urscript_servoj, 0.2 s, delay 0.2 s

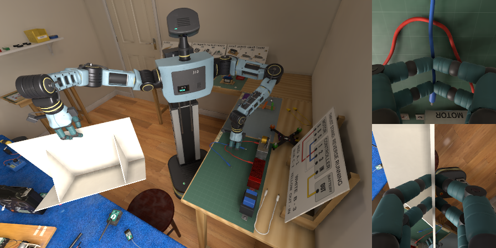R joints 150 63 -141 62 -74 115 -10, 405 -550 391, -17 0 -99, -99 0 17, 0, tips 19 -6 130, 19 6 130, -19 6 130, -19 -6 130. L joints 89 49 -124 119 67 -62 32, 369 190 10, 4 4 -100, -70 71 0, 0, tips 19 5 110, 19 -7 110, -19 -7 110, -19 6 111. Torso joints 720. Base. Camera 1009 -254 800, -76 18 -62, 29 96 -8
servoj([2.6231, 1.1038, -2.4592, 1.0902, -1.2904, 2.0149, -0.1771]) # right
rq_move(255) # right
set_thumb([0.019, -0.006, 0.130]) # right
set_index([0.019, 0.006, 0.130]) # right
set_middle([-0.019, 0.006, 0.130]) # right
set_ring([-0.019, -0.006, 0.130]) # right
servoj([1.5467, 0.8600, -2.1599, 2.0840, 1.1642, -1.0865, 0.5590]) # left
rq_move(255) # left
set_thumb([0.019, 0.005, 0.110]) # left
set_index([0.019, -0.007, 0.110]) # left
set_middle([-0.019, -0.007, 0.110]) # left
set_ring([-0.019, 0.006, 0.111]) # left
set_torso([0.720])
set_base([0.000, 0.000, 0.0000])

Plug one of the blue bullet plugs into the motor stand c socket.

servoj([2.6244, 1.1029, -2.4585, 1.0902, -1.2902, 2.0162, -0.1763]) # right
set_thumb([0.019, 0.019, 0.114]) # right
set_index([0.019, -0.035, 0.089]) # right
set_middle([-0.019, -0.036, 0.087]) # right
set_ring([-0.019, 0.035, 0.092]) # right
servoj([1.5683, 0.9070, -2.1436, 2.0386, 1.2242, -1.0815, 0.4874]) # left
set_thumb([0.019, 0.001, 0.107]) # left
set_index([0.019, -0.001, 0.106]) # left
set_middle([-0.019, -0.001, 0.106]) # left
set_ring([-0.019, 0.000, 0.106]) # left
set_base([0.000, 0.000, 0.0001])
